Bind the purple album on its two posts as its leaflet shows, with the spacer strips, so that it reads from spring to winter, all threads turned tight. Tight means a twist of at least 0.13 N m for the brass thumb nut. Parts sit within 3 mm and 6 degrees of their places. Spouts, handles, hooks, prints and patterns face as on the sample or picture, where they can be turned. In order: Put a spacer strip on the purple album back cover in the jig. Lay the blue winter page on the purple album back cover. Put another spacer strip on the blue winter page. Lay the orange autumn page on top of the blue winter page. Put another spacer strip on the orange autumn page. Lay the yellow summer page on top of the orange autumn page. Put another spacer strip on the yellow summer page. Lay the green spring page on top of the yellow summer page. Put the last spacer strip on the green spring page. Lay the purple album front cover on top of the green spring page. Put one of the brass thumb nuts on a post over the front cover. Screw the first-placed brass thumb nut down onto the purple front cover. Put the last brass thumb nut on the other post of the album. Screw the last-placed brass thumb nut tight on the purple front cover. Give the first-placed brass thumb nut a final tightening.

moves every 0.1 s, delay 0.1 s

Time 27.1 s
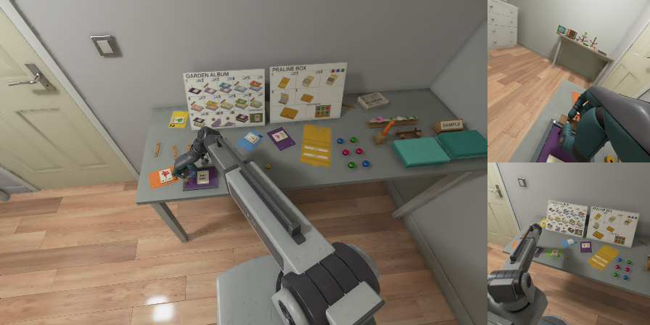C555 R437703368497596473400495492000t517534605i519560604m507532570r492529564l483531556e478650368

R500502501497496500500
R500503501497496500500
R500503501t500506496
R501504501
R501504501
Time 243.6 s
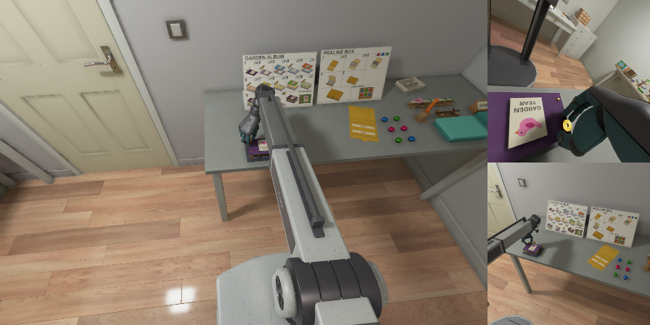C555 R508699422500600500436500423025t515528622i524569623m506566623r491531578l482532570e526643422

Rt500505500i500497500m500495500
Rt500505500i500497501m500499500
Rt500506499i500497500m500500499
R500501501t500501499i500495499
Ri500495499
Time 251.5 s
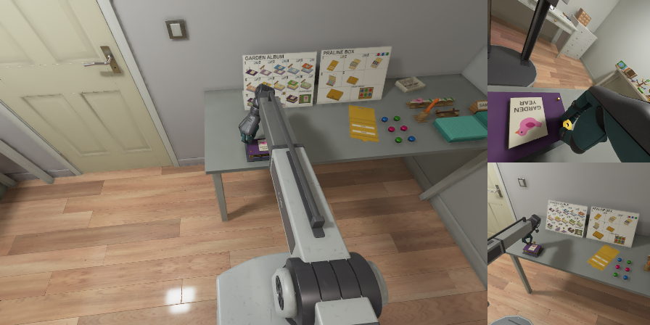C555 R508699422500600500436500423011t514534621i523557622m506562622r491529571l484530561e526643422

R500500501500506500500r500499496l500500498
R500500501500513500500r500500496l500501498
R500500501500520500500r500500496
R500500500500524500500
R499500501500524501500t506528487m499484493r500500497
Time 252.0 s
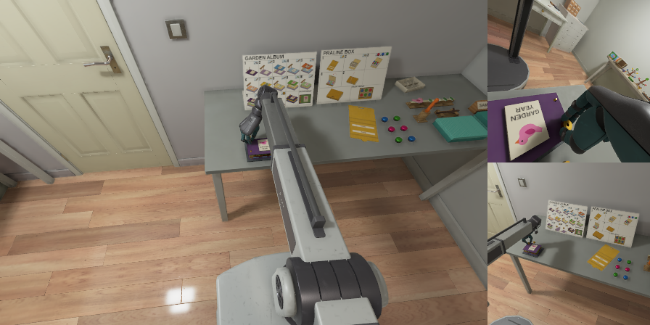C555 R508699422501600500421500438011t513534621i522556621m506563623r492529566l483531557e530643418

R499500502500522501500
R499500502501521500500
R499501503501521500500t503526488i499491497m500483492r500500498
R499501503500520500500
R499501503500520500500
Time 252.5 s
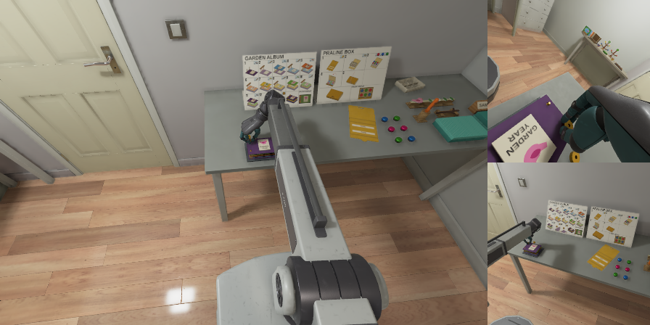C555 R507699422500600500404500472008t514536621i522553621m507564623r492528565l483531556e535643409

R499501503501518501500
R499501503501511501500t507526487i499495498m497481491
Ri500499500m497480490
hold
Rt508526487i500501500
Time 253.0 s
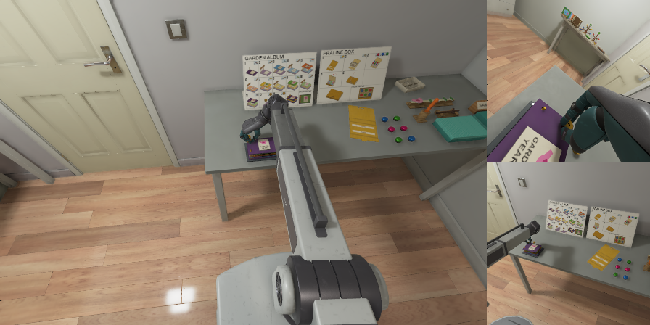C555 R507699422500600500400500491006t512536621i522549619m506565623r492528565l483531556e536643405

hold
Rt507524489m499481491
R499501503500499500500t503511496m499491497r500500499
R499501503500497500500t500499500m499500500r500500501l499500500
R499500503500495500500m500501500r499500500l500500499
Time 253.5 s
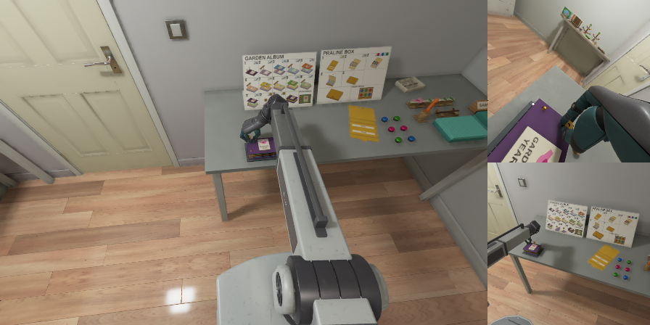C555 R507699422500600499401500490007t512535621i522550620m506565623r492528565l483531556e536643406

R500500503500494500500r500500499l501500500
R500500503500493500500t501500500i500502501m500501500r500500499l501500500
R500500503501493500500t501499500i500503501m500502500
R500500502500495500500t501495499i501508502m500505499r500500502l500500502
R500500502500497499500t502491500i501518504m500508500r500501505l500500505
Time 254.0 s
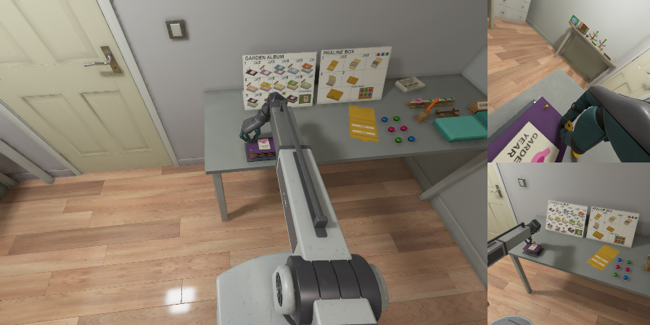C555 R507698422500600500402500479012t512532621i522551620m506567623r492528565l483531556e536643408

Rt502490501i501524503m500509500r500501505l499500510
R500501501500499500500t502494501i500523501m500506500l500500506
Ri500510499m500502499r500501503l500501508
Ri500499499m500499500r500501503l500501506
Ri500495499m500497500r500501503l500501506
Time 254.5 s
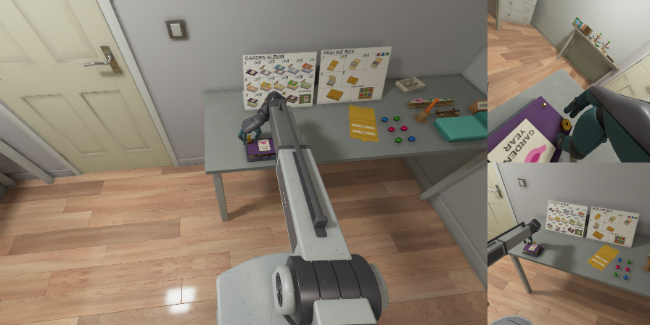C555 R507698422500600500403500477039t515523622i523577623m506576623r492530573l482531566e535643409

Ri500496500m500497500r499501503l500501502
R500500501500493500500m500497500r499501503l500501502
R500500501500482500500l500501502
R501500501500471500500
R501500500500463500500
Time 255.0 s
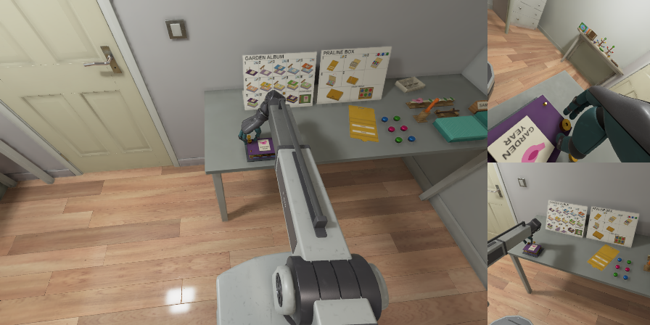C555 R507698422500600500408500461035t515523622i523572623m506572623r491531578l481532570e533643414

R501500500500464500500
R500500500499471500500i500498500m500499500
R501501501499483499500t500504500i500494500m500496500
Rt500505500i500494500m500495500
Ri500493500m500495500
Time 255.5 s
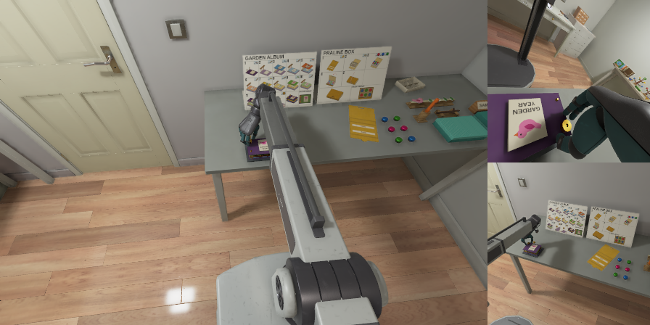C555 R508699422500600500436500423030t515524622i523568623m506570623r491532578l481532570e526643423

R500500500500500500500t500504500i500493499m500495500
Rt500504500i500494499m500495500
Rt500504500i500496499m500495500
Rt500505500m500497500
Rt500505500m500500499
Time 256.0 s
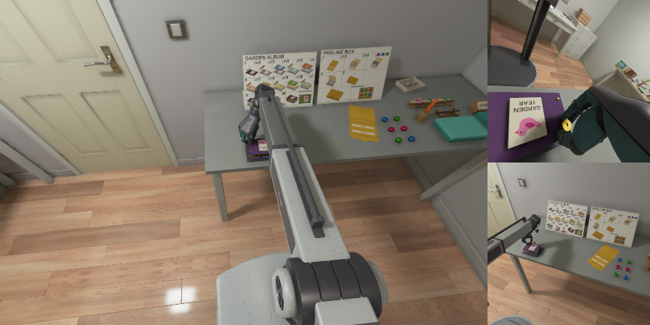C555 R507699422500600500436500423017t515530622i523560622m506563623r491532578l481532570e525643422

Rt500505500
R501501500t500500499i500502501
Rt501509497i499500500m500493498r500499499l501500500
Rt502519492i499494498m499488496r500499496l502499497
Rt504529486i498488496m499483493l502499496
Rr500499496
Rt503527487r500499496l502500496
Rr500499496l502500496
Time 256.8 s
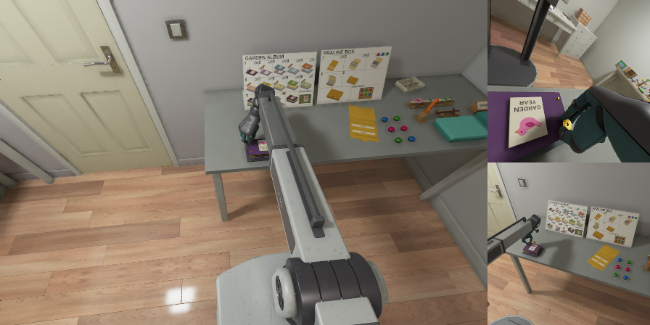C555 R508699422500600500436500423011t515535621i523559622m506563623r491530574l483531566e526643422

Rr500499496l501500496
Rr500499496l501499496
R500500500500502500500r500499496l501500496
R500500500500504500500r500499496
R500500500500510500500r500500496l500500498
R500500500500517500500r500500496l500500498
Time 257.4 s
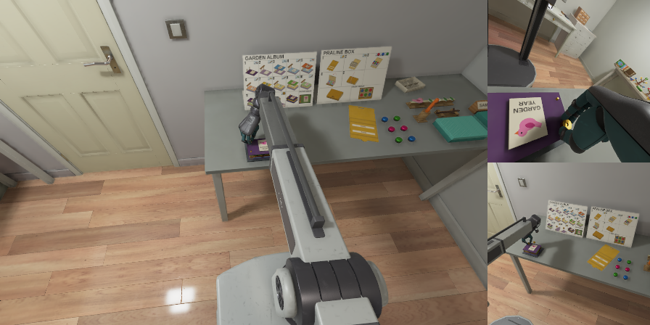C555 R508699422500600500433500425011t515535621i523559622m507563623r492528568l484531558e527643421

R500500501500522500500
R500500501500524501500t505527487r500500497
R500500501500523501500
R499500501501521500500
R499500501501520500500t510526488m498482492r500500498
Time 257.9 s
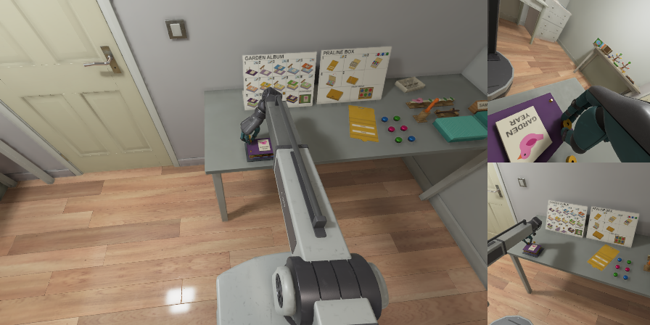C555 R507699422500600499410500456011t510535621i523558622m507564623r492528565l483531556e533643414

R499501501500520500500
R500501502500520500500
R500501503501520500500i499494498m500481491
R499501503501515500500
hold
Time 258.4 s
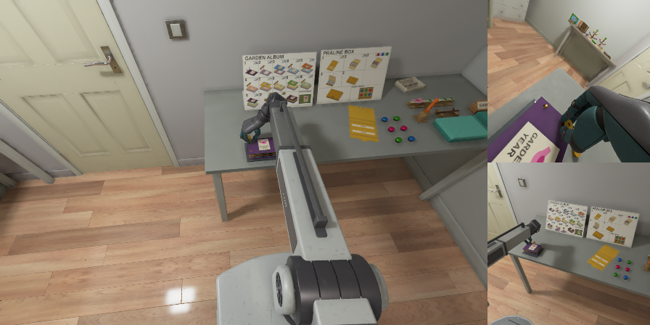C555 R507699422500600500400500490008t513536621i523555621m505564623r492528564l483531556e536643405

hold
R500501502
hold
Rt507522490i499497499m501483492
R500501502500499500500t503509497i499499500m501493498r500500499
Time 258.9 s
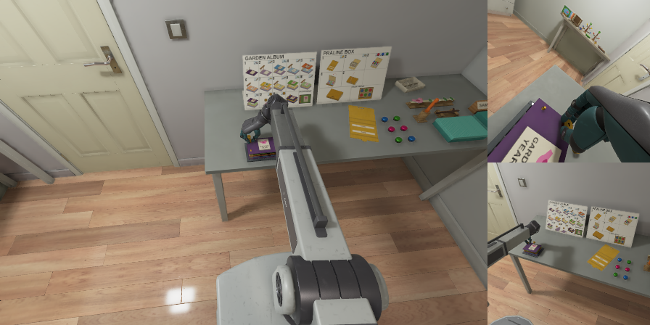C555 R507699422501600500400501492008t514536621i523555621m505564623r492528564l483531556e536643405

R500500502500496500500t500499500i500500499m499500500r500500501
R500500502500494500500i500500499m499500500r499500500
R500500502500493500500t500499500i500501500m499501500r500500499
R500500502500493500500r500500499
R500500502500493500500t500498500i500502501m499502500
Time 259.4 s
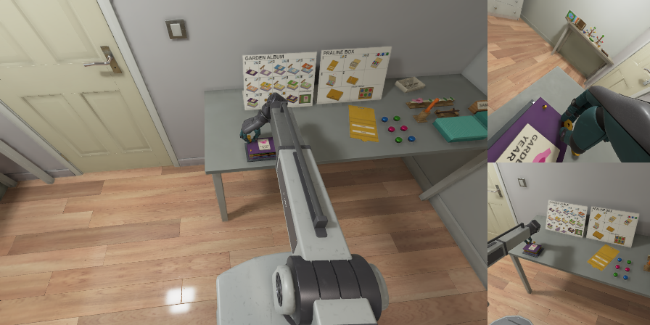C555 R507698422500600500401500484013t514534621i523557621m505566624r492528565l483531556e536643407

R500500501500495500500t500493500i500508501m500505499r500500502l500500502
R500500501500497500500t500488500i501517501m501507499r500500505l500500508
R500500501500498500500t501491500i500519501r500502509l500500506
Ri500511501m501502500l499501509
Rt501499501i500501501m501500500r500501503
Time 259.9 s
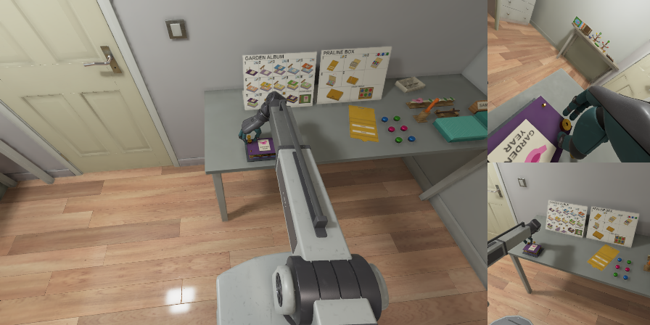C555 R507698422500600500403500477037t514523621i524576623m506573623r492530573l483531564e535643409

Ri500496500r499502504l500502507
Rr499501503l500501504
R501500501500492500500r499501503
R501500501500481500500r500500501
R500500501500470500500
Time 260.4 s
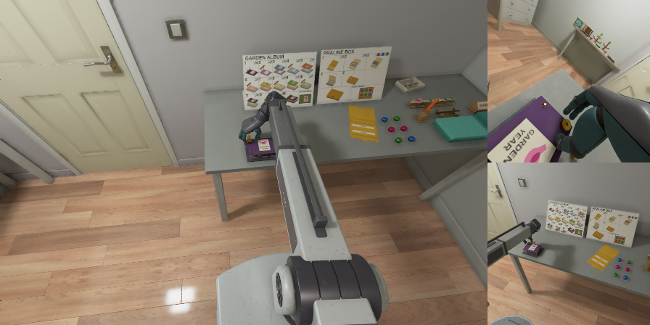C555 R507698422500600500405500470035t515523622i524572623m506572623r491531578l482532570e534643412

R501500500499463500500
R501500500499465500500
R500500500499472500500t500502500i500501500m500499500
R500501500500484500500t500505500i500497500m500495500
R501501501500494499500t500506500
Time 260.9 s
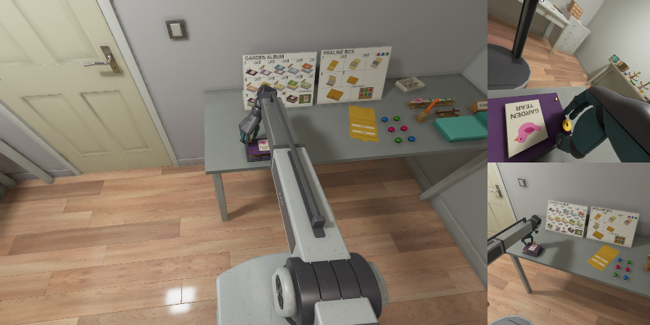C555 R507699422500600500435500424034t515524622i524572623m506572623r491531578l482532570e526643422

Rt500505500m500495500
R500501500t500506499i500497500m500495500
Rt500505499i500497500m500495500
Rt500505500i500497500m500495500
Ri500497500m500495500
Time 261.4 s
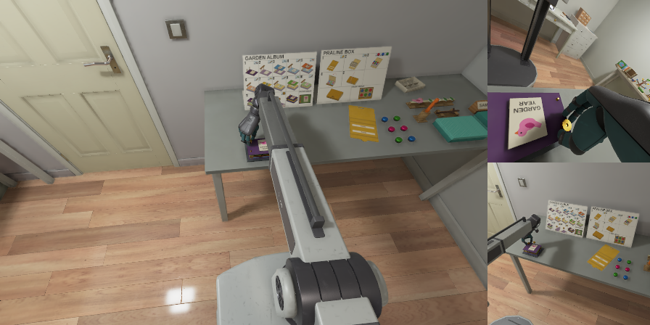C555 R507699422501600500436500423019t515531622i524566623m506563623r491531578l482532570e525643422

Rt500504500i500497500m500499500
Rt500499499i500497500m500500499
Ri500497500
Rt500499500i500496500
hold
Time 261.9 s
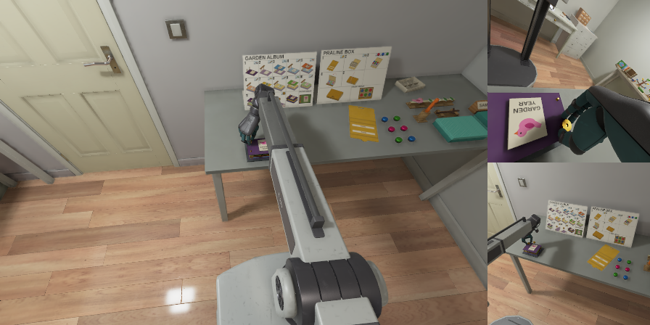C555 R507699422501600500436500423017t515531622i524562623m506563623r491531578l482532570e525643422

Ri500497499
Ri500496499
Ri500498499
Rt500501500i500504501
Rt501510497i499501500m500495498r500500498l501500500
Rt502521492i498494498m499490496r500499496l501500497
Rt504529486i498487496m499485493l502499496
Rt503527487r500499496
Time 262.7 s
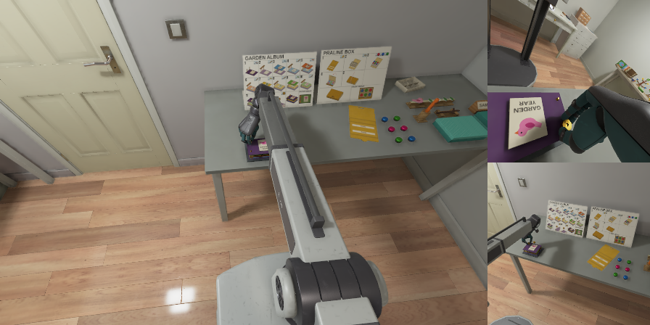C555 R508699422501600500436500423011t515534621i523559622m506562622r492531575l482532567e525643422

Rm499485493r500499496l502500496
Rt503526488r500499496l501499496
Rr500499496l501499496
Rr500499496l501499496
R500500500500501500500r500499496
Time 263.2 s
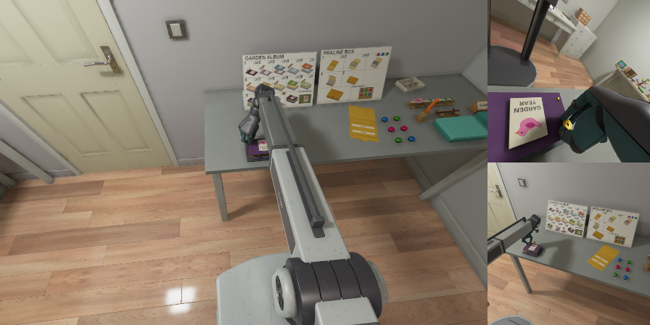C555 R507699422501600500436500423011t515534621i524558622m505562622r492529570l484530561e525643422

R500500500500504500500r500499496l501500498
R500500500500511501500r500499496l500501498
R500500500500518501500
R500500500500522500500
R500500500500524500500r500500497l500501499
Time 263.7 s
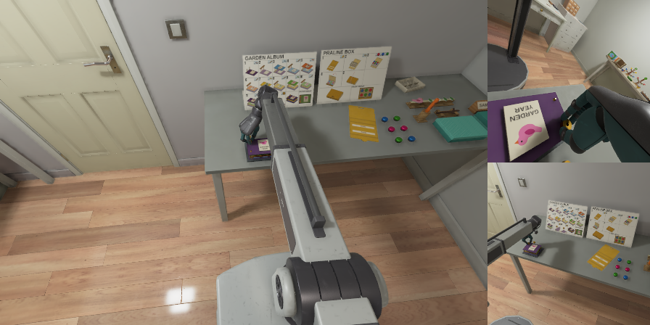C555 R507699422501600500418500442010t513535621i524558622m505562622r492528566l483531557e530643419

R499500501500523500500
R499500501500522501500
R499500501501520501500
R500500501501520500500t509526488m501485493r500501498
R500500502500520500500
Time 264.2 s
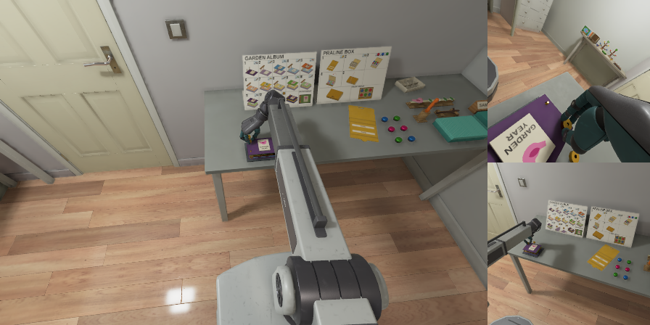C555 R507699422500600500404500473009t509535621i524556621m506563622r492528564l483531556e535643410

R499500502500520500500t512526488m500483493
R499500502501514500500
Rt514526488i497493498m498482492
hold
Rt507525488i498495498m498481491
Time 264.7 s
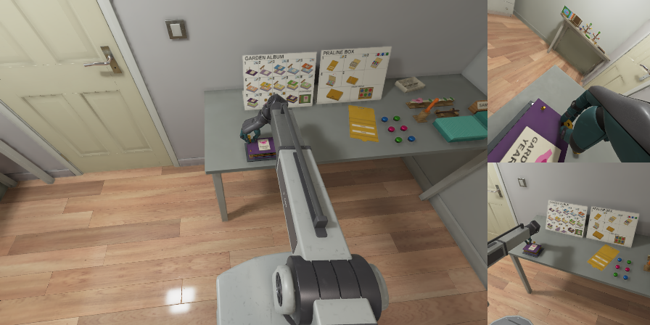C555 R507699422500600500400500491008t516536621i523554621m508564623r492529564l483531556e536643405

hold
hold
R500500503500498500500t503515494i499497499m498488495
R500500503500496500500t500503499i500499500m499498499r500500499
R500500502500494500500t500499500i500500501m500501500r500500501
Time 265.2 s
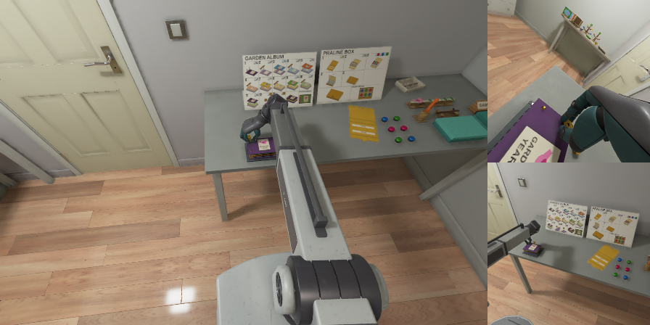C555 R507699422500600500401500489009t517536621i523555621m508564623r492529564l483531556e536643406

R500500502500493500500r499500500
R500500502500493500500t500499500i499501500m500501500r500500499
R500499502500494500500r500500499
R500499502500495500500t500496500i500505501m500504500r500500501
Rt499492500i500513501m500507500r500500504l500500502
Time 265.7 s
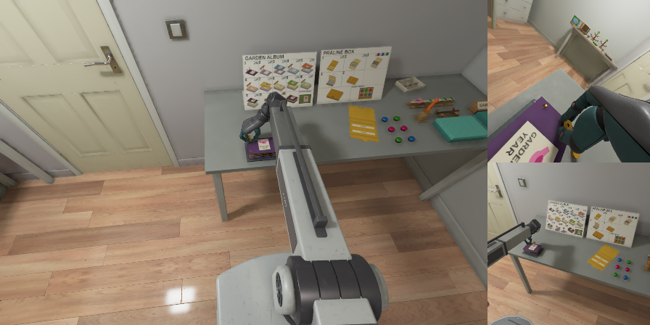C555 R507698422500600500402500478014t516533621i523557622m508567623r492528564l483531556e535643408

Rt499489500i500518501m499509500r499501509l500500505
Rt499492500i500517499m499505499l500500507
Rt499496500i500506499m499501499r499502508l500500510
Ri500499500m499498500r500502506l499501509
R501500500500498500500r500501503l500500505
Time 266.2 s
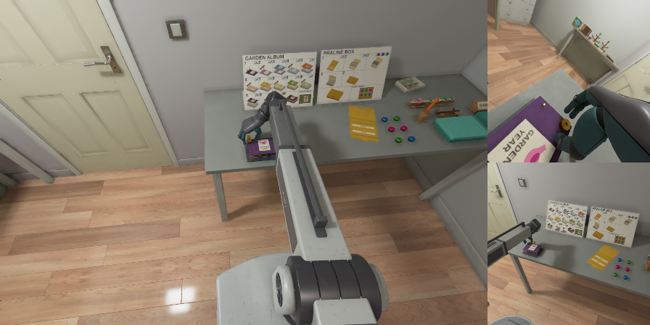C555 R507698422500600500403500477036t515522621i523574623m507573623r491531577l482532568e535643409

R501500500500489500500r500501501l500501502
R500500500500479500500l500501502
R500500501500468500500
R501500501500462500500
R501501501499466500500
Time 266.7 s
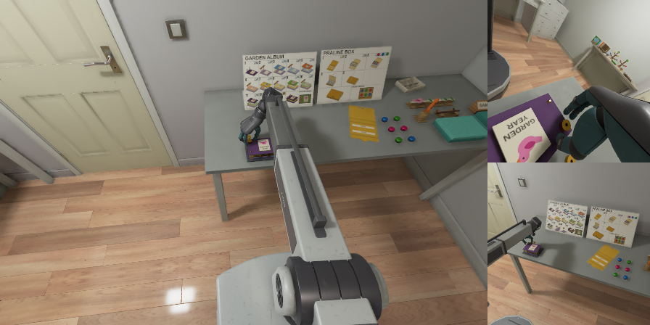C555 R507698422500600501420500440035t515522621i523573623m506573623r491532578l482532570e530643418

R501501500499475499500i500498500m500498500
R501501500499486499500t500504501i500495500m500495500
Ri500495500m500495500
Rt500504500i500494500m500495500
Rt500505500i500494500m500495500
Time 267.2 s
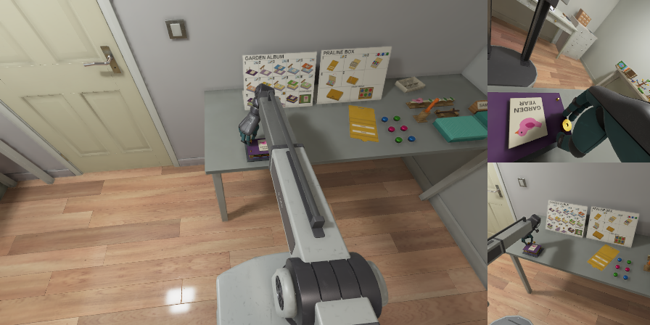C555 R508699422500600500437500423027t515525622i523567623m506567623r491532578l482532570e525643423

Rt500505500i500494500m500495500
Rt500505500i500494499m500495500
Rt500505500i500495499m500495500
Rt500505499i500496499m500500499
Rt500506500i500498500
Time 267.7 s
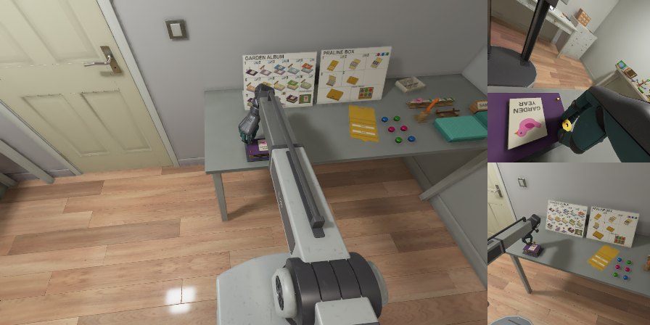C555 R507699422500600499436500423015t515531622i524559622m506563623r491532578l482532570e525643423

Rt501506498i500502500m500495498
Rt502516494i499496499m499488496r500499496l501499498
R500501500t503525488i498489496m499483493l501499496
Rt503528486i498487496m499482492r500499496
Rr500499496l502499496
Rt502520492i499494499m499486495r500499496l502500496
Rt501519492m498487495r500499496l501500496
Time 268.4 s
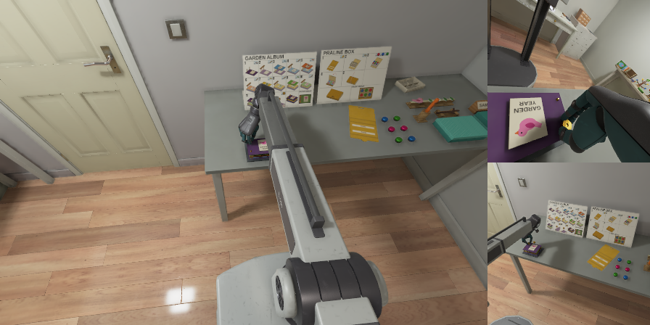C555 R507699422500600499436500423011t516534622i523558622m507562623r492530573l483531564e525643423

Rt502521491i499493498m498486494r500499496l501499496
Rt502524489i498492497m499485493r500499496l500499496
R500501501500502500500t502521491i499493498m500486494r500499496l500500497
R500501501500505500500t502523489i498492497m499485493r500499496
R500501500501512500500t501521491i499493498m499486494r500500496l500501499
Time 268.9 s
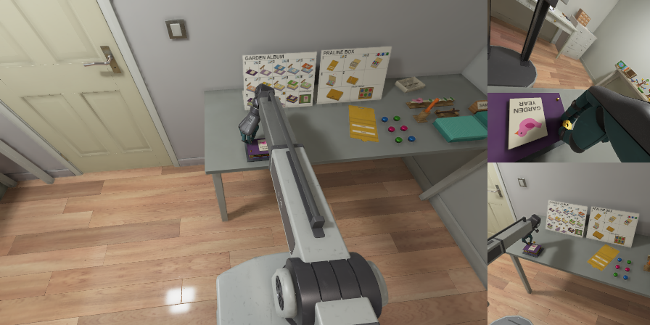C555 R507699422500600499435500424011t516534622i524558622m507562623r492529568l483530558e526643422

R500501501501519500500t502523489i498492497m499485493r500500496
R500501501500524500500t503527487i498491497m499483492
R500501501500525500500t505528486m498482491r500500497
R500501502500523501500
R500501502501521501500m497480491
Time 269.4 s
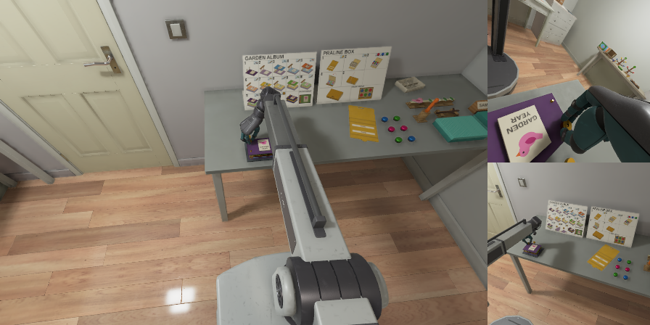C555 R507699422501600499413500451011t511534621i523556621m508563623r492528565l483531557e532643415

R500501502501520500500
R499500502500520500500t510527487
R499500502500521500500
R499500502501520500500
R499500503501513500500t513526488
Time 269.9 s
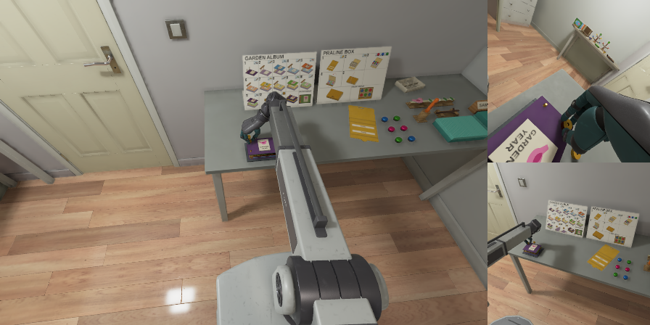C555 R507699422500600499401500484009t509535621i523556621m503562624r492528564l483531557e536643406

hold
Rt515527487m502480490
hold
hold
Rt514526488
